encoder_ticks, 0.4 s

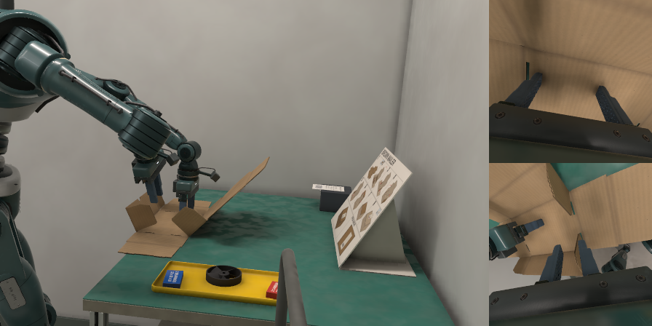R joints 55 40 -86 118 43 -70 123, 393 -77 884, 29 23 -93, -61 -70 -37, 26. L joints 71 0 -116 41 97 -59 9, 536 44 775, 0 0 -100, -58 -81 0, 89. Torso joints 473. Base. Camera -43 -1393 1251, 47 86 -19, 88 -46 6
2674,2506,1072,3392,2543,1256,3442,26,2851,2043,724,2514,3147,1382,2145,89,473,0,0,2048

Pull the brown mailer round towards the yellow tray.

2527,2724,1027,3536,2293,1473,3508,34,2840,2037,722,2497,3146,1388,2138,90,473,0,0,2048
